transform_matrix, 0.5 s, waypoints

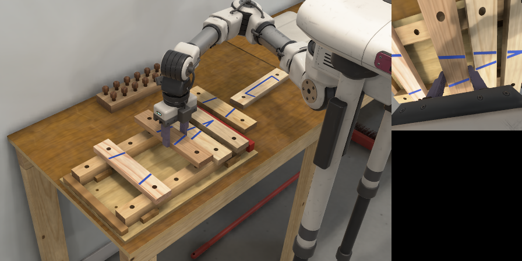R 500 270 97, 0 1 -100, 0 -100 -1, 51. Base. Camera -292 1008 994, 54 -56 -63, -69 -72 4
matrix: 1.000 -0.003 -0.005 0.500 -0.003 -1.000 0.009 0.270 -0.005 -0.009 -1.000 0.097; gripper: 0.051
base: 0.000 0.000 0.000

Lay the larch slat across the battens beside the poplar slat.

matrix: 1.000 -0.013 0.001 0.499 -0.013 -1.000 -0.002 0.270 0.001 0.002 -1.000 0.072; gripper: 0.040
